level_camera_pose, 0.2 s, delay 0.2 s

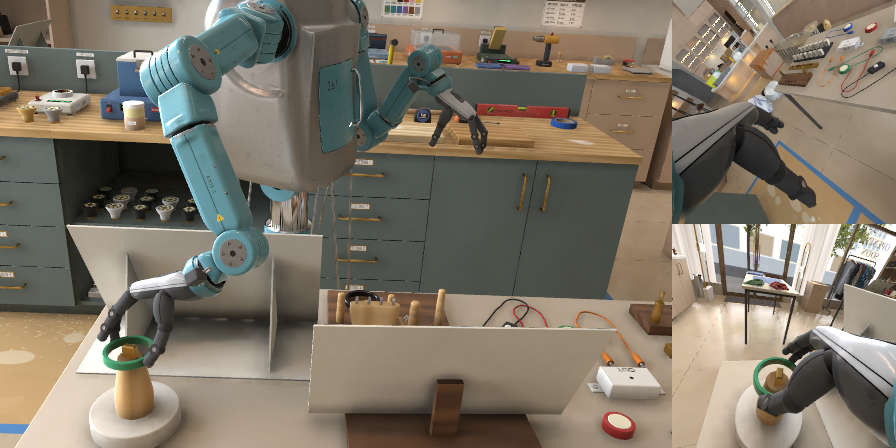R -277 544 773, -33 85 -40, -86 -9 50, 73, tips 19 7 124, 21 99 126, 3 90 125. L 320 409 1488, 0 100 0, -92 0 38, 96, tips 15 12 123, 21 -106 124, 4 -106 125. Base. Camera 686, 2 39 92, 100 -5 0
R431636443467585460414491550073t500500500i500500500m500500500 L580602622500600500408500538096t500500500i500500500m500500500 B500500500

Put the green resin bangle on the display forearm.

R431654444467586460414490550058t499511499i500501500m501490499
